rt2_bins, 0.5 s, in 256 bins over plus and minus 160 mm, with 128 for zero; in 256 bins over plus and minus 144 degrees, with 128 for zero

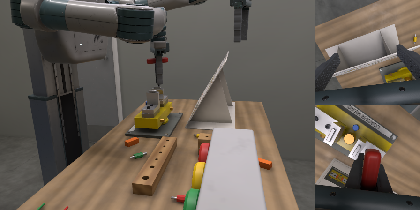R 402 87 175, 0 -1 -100, -59 81 0, 17. L 706 219 339, 0 0 -100, 0 -100 0, 128. Base. Camera 915 -899 387, -45 85 -27, 89 46 -4

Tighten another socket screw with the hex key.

0 128 128 136 128 128 139 255 128 128 128 128 128 128 0 128 128 128
